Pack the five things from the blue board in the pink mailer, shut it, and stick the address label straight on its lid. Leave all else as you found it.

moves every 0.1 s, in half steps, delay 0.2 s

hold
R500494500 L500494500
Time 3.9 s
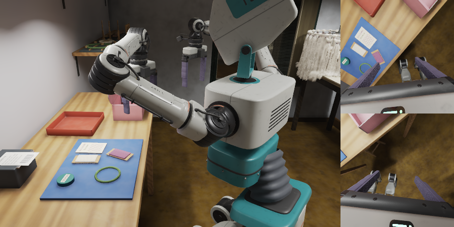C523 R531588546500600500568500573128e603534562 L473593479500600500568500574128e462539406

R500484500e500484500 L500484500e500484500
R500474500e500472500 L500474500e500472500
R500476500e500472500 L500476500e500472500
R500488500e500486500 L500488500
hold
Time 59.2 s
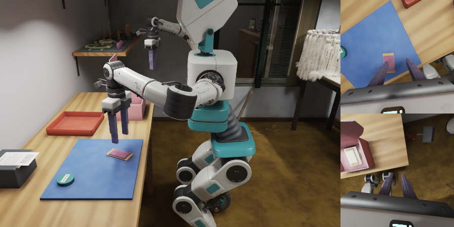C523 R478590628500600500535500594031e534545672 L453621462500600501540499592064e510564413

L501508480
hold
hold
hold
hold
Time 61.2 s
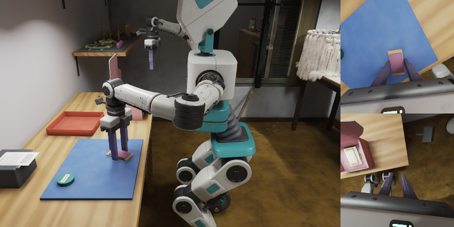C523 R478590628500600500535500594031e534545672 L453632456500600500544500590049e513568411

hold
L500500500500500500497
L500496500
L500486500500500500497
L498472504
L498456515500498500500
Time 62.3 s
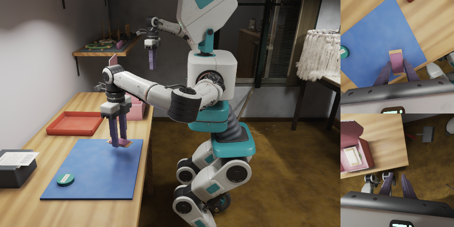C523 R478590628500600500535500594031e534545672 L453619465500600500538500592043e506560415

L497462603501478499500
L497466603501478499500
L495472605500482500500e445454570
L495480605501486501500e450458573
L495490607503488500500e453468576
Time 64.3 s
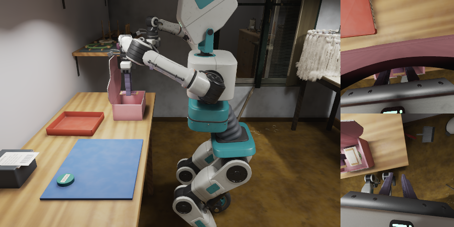C523 R478590628500600500535500594031e534545672 L449608566500600499501501600043e472541495

hold
hold
L499514499
L499532499
L499552499
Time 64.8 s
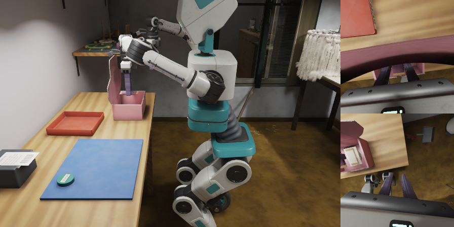C523 R478590628500600500535500594031e534545672 L449608566500600500501500600043e472541494

L500566500
L500564500
L501552499
L500532500
L500516500500500500514
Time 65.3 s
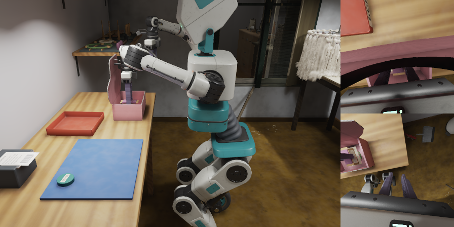C523 R478590628500600500535500594031e534545672 L448625566500600500501500600043e469548494

L501506501
hold
L500500500
hold
hold
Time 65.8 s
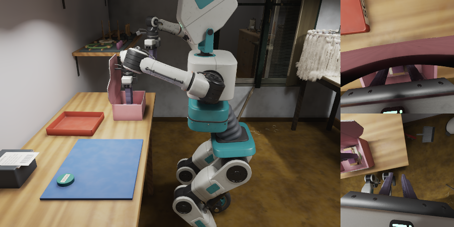C523 R478590628500600500535500594031e534545672 L448627566500600500501500600057e468549494

hold
L500486500
L500468500
L500444500
L502426496e514462498
L501426480500498500500
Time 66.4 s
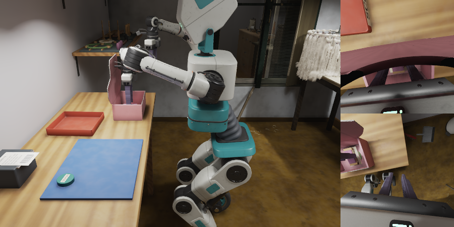C523 R478590628500600500535500594031e534545672 L448620566500600500501500600057e469547494

L500440462500496500503
L503462435500496500500
L505482414499494499500
L504496401499492499500
L503500397499492499500e516494402
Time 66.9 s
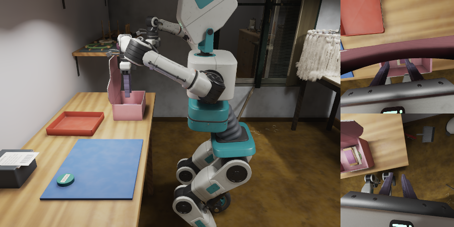C523 R478590628500600500535500594031e534545672 L449606552500600500497500600060e472539480

L505500395499492499500e523496403
L506500394499492499500e527504405
L506500394499492499500e532510408
L505500395499494499503e538512411
L503500397499494499500
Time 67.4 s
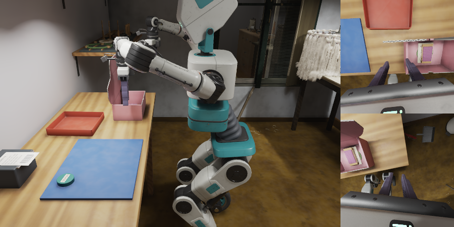C523 R478590628500600500535500594031e534545672 L450606523500600500489500599060e478540453

L502500395499492499504
L495504396497490500500
L485508400499490501500
L472514404500490500500e536526451
L462518405499488499500e530522462
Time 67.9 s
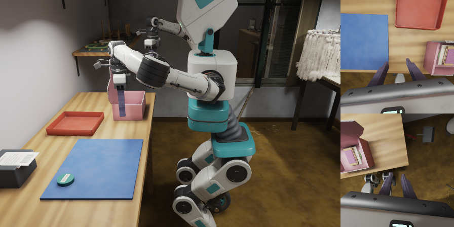C523 R478590628500600500535500594031e534545672 L449607495499600501482499598064e490547431

L459520408497488500500e524522470
L457522406497488500503e524522473
L457520406499488501500
L457520406499488501500
L457520406499488501500
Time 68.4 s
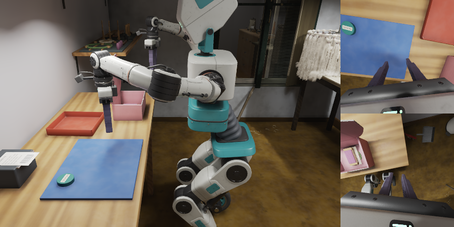C523 R478590628500600500535500594031e534545672 L438612468500600501471500596064e497553423

L457520406499488501500
L457520406500488500500
L457520406499488501500
L456520407499490501500e488500508
L457520409499490501503
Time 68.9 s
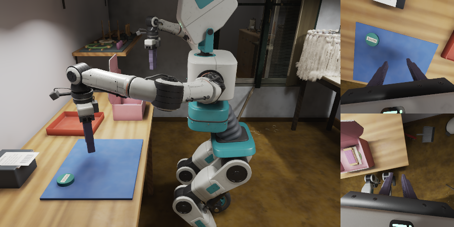C523 R478590628500600500535500594031e534545672 L427618442500600501460499592067e498558420

L458516413499488501500
L462516421497490500500
L469512442499492501500
L479508465
L489504483497498503500
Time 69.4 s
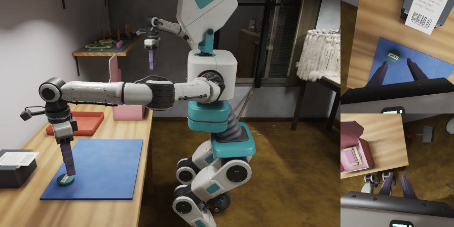C523 R478590628500600500535500594031e534545672 L417623420501600501451500587070e491560426

L495500494
hold
hold
hold
hold
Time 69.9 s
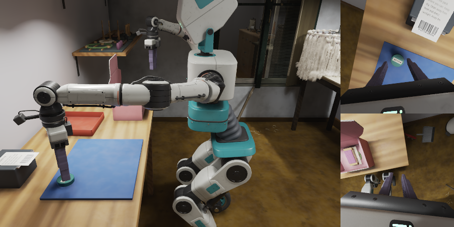C523 R478590628500600500535500594031e534545672 L415623417500600500451500587070e490560427

L500506500
L500514500
L501522501
L500528503500500500497
L500528500
L500526500
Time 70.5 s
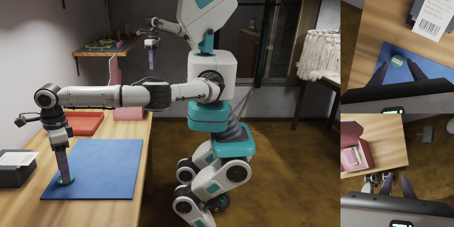C523 R478590628500600500535500594031e534545672 L415627418500600500451500587070e490562426

L500518500500500500497
L500510500
L500504500500500500497
hold
L500500500500500500497
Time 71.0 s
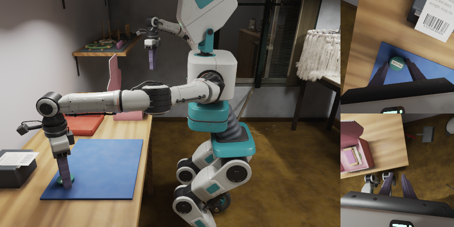C523 R478590628500600500535500594031e534545672 L415632418500600499451500587061e490563426

hold
L500500500500500500497
hold
L500498500500500500497
hold
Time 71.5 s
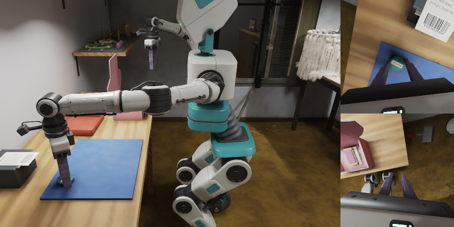C523 R478590628500600500535500594031e534545672 L415632418500600500451500587055e490563426

L500500500500500500497
L499496501
L499486501
L503472506
L505458514500502500500
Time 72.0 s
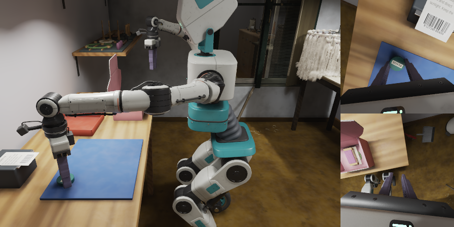C523 R478590628500600500535500594031e534545672 L415631418500600500451500587053e490563426

L510452529500504500500
L522458550500506500500
L532468571501508499500
L540474585501510499500e526484484
L543480594501512499500e522484488
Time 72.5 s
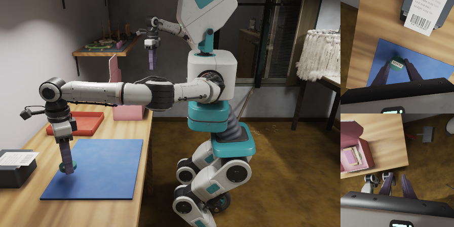C523 R478590628500600500535500594031e534545672 L419621427500600499454500589053e495559423

L545482597501512499500
L545482597501512499500
L545482597501512499500
L544482598501512499500
L544482598501512499500
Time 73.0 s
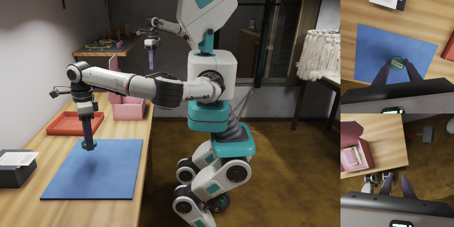C523 R478590628500600500535500594031e534545672 L431615452500600499464501593053e499556421

L544482595501512499500e486476518
L544482595501512499500e483472523
L544480598501512499500e479474527
L543482597501512499500e473474533
L538484598501512499500e468470543
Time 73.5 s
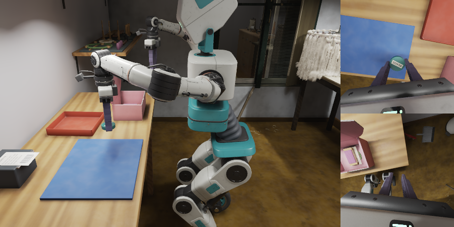C523 R478590628500600500535500594031e534545672 L443610479500600499475501597053e494550426

L530488600501512499500e464470552
L518492603501510499500e459474562
L505498604503508500500e456478570
L498502605503508500500e456482579
L495502607501508499500e457484586
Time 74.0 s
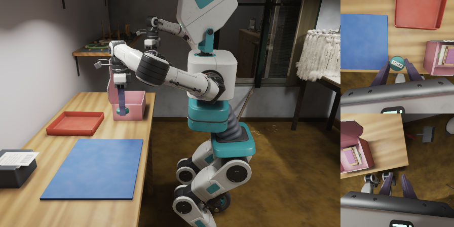C523 R478590628500600500535500594031e534545672 L451606507500600499485501599053e484542442

L495504607500508500500e461488590
L495504607501508501500e468492592
L495504607503508500500e475498594
L494502606503508500500e479502598
L494502603501508501500e486504597
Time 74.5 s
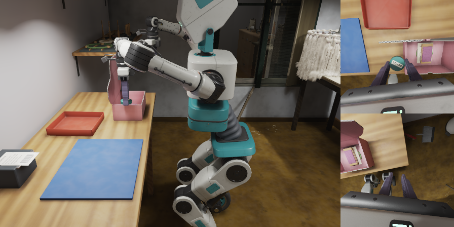C523 R478590628500600500535500594031e534545672 L450607539500600499493501600053e474539469

L496504599501508501500e492506594
L495502586501508501500
L496502561
L497502535501502501500
L498500515
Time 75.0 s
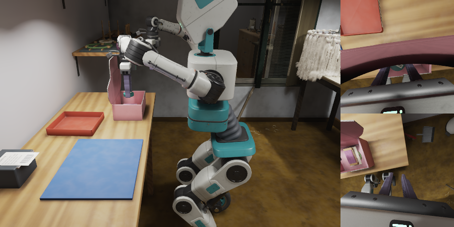C523 R478590628500600500535500594031e534545672 L449608563501600499500501600053e471541493

hold
hold
hold
hold
L500512500
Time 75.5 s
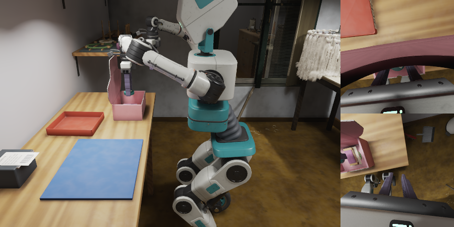C523 R478590628500600500535500594031e534545672 L449608566500600500500500600053e472541494

L500526500
L499544499
L500556500
L500552500
L500542500
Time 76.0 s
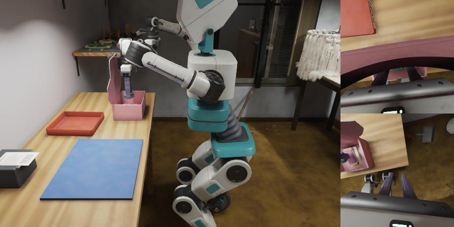C523 R478590628500600500535500594031e534545672 L448616566500600500500500600053e470545494

L500528500
L500514500500500500510
L500504500
hold
hold
